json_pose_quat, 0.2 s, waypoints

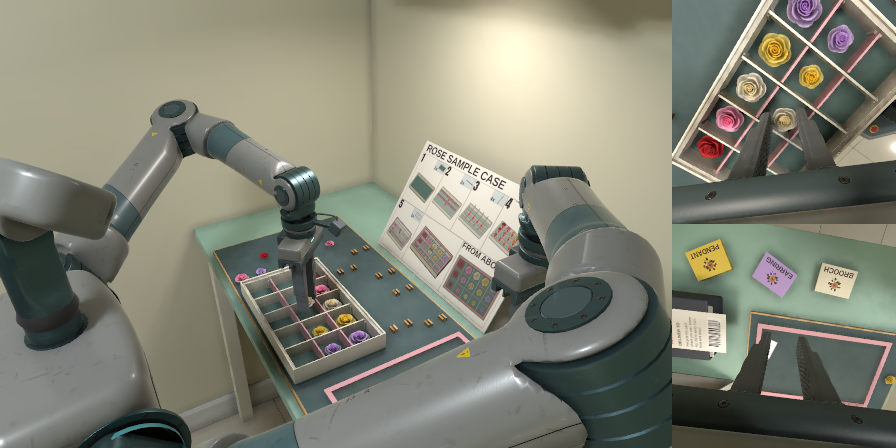R 627 -256 173, 1 0 -100, -99 13 0, 34. L 489 171 67, 0 0 -100, -80 -60 0, 32. Base. Camera 76 -582 727, 48 73 -49, 82 -57 -5
{"right": {"position": [0.627, -0.256, 0.173], "rotation": [0.003, -0.659, 0.752, -0.001], "gripper": 0.034}, "left": {"position": [0.489, 0.171, 0.067], "rotation": [0.000, -0.894, 0.448, 0.001], "gripper": 0.032}, "base": [0.000, 0.000, 0.000]}

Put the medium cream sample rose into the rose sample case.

{"right": {"rotation": [0.002, -0.661, 0.750, -0.001]}, "left": {"position": [0.489, 0.170, 0.057], "rotation": [-0.001, -0.893, 0.449, 0.001], "gripper": 0.024}, "base": [0.000, 0.000, 0.001]}
